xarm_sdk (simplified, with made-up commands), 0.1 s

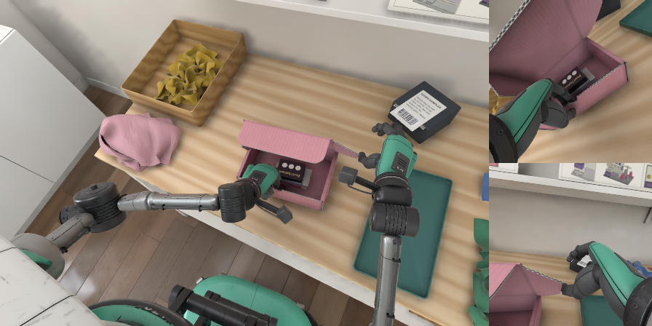R 587 -255 158, 53 41 -74, 84 -37 40, 48, tips 13 16 124, 24 79 125, 7 79 125, -10 40 66, -21 39 59. L 453 -50 49, 2 0 -100, -100 7 -2, 0, tips 15 -43 122, 22 -55 124, 5 -55 123, -10 -43 58, -22 -41 53. Base. Camera 214 -214 776, 36 32 -88, 34 -92 -19
right.set_servo_cartesian([586.7, -254.8, 158.3, 151.7, -32.7, 82.7])
right.set_gripper_position(425)
right.move_thumb(12.5, 16.3, 124.3)
right.move_index(23.6, 79.2, 125.3)
right.move_middle(6.6, 79.5, 125.4)
right.move_ring(-9.8, 40.0, 65.9)
right.move_little(-21.2, 38.9, 59.2)
left.set_servo_cartesian([452.9, -49.5, 49.0, -178.7, -0.1, -93.9])
left.set_gripper_position(0)
left.move_thumb(15.0, -43.2, 121.5)
left.move_index(21.9, -55.4, 124.1)
left.move_middle(5.0, -54.7, 122.6)
left.move_ring(-10.0, -42.7, 57.7)
left.move_little(-21.6, -41.3, 52.5)
base.move(0.0, 0.0, 0.0)

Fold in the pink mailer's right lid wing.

right.set_servo_cartesian([587.5, -256.9, 158.4, 152.3, -33.9, 74.8])
right.set_gripper_position(473)
right.move_thumb(20.4, 10.3, 124.3)
right.move_index(23.6, 78.6, 125.4)
right.move_middle(6.6, 78.8, 125.4)
right.move_ring(-9.9, 40.2, 65.2)
right.move_little(-20.9, 39.0, 58.9)
left.set_servo_cartesian([452.7, -48.5, 35.2, -179.5, 0.2, -93.8])
left.set_gripper_position(4)
left.move_thumb(19.5, -70.6, 107.0)
left.move_index(21.0, -41.9, 118.2)
left.move_middle(5.2, -42.8, 116.6)
left.move_ring(-10.0, -42.9, 57.4)
left.move_little(-21.6, -41.3, 51.6)
base.move(-0.1, 0.1, 0.0)
